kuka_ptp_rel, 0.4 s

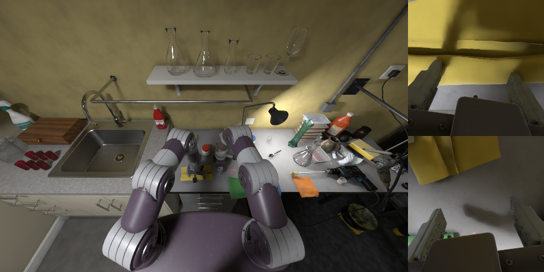R joints -11 67 11 78 1 25 -81, 495 -105 850, -3 0 -100, 100 1 -3, 91. L joints -20 61 22 84 1 13 9, 436 48 832, 1 -1 -100, -18 -98 1, 92. Torso joints 824. Base. Head 0 48. Camera 22 -1 1698, 67 0 -74, 0 -100 0

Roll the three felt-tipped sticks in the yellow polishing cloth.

L: PTP_REL {A1 0.72, A2 1.64, A3 -1.38, A4 -2.73, A5 -0.05, A6 2.47, A7 -0.67}
